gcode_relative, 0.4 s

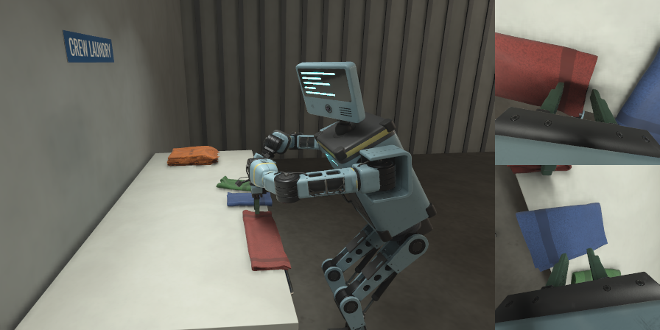R 485 -260 911, 46 11 -88, 89 0 47, 36. L 498 -56 832, 0 9 -100, 0 -100 -9, 51. Base. Camera 608 1367 1489, -5 -95 -29, -100 6 -2

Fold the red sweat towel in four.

T2 G91 G1 X0.2 Y0.4 Z-8.5
